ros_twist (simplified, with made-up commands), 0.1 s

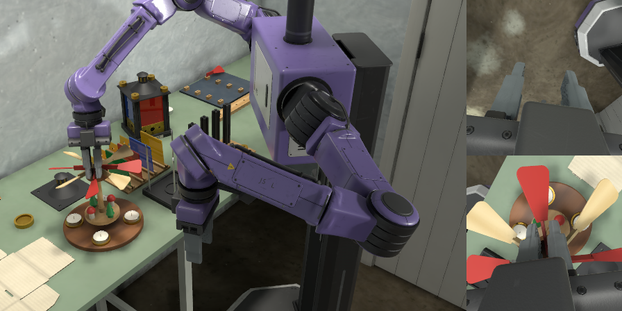R 549 61 200, 0 27 -96, 100 -4 -1, 13. L 330 430 270, 0 0 -100, -43 -90 0, 46. Base. Camera 400 1203 986, -14 -82 -55, -99 15 2

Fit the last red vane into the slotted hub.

right_twist: {linear: {x: 0.000, y: -0.001, z: 0.083}, angular: {x: 0.00, y: 0.00, z: 0.00}}
right_gripper: {position: 0.013}
left_twist: {linear: {x: 0.000, y: 0.000, z: 0.000}, angular: {x: 0.00, y: 0.00, z: 0.00}}
left_gripper: {position: 0.046}
cmd_vel: {linear: {x: 0.000, y: 0.000}, angular: {z: 0.00}}
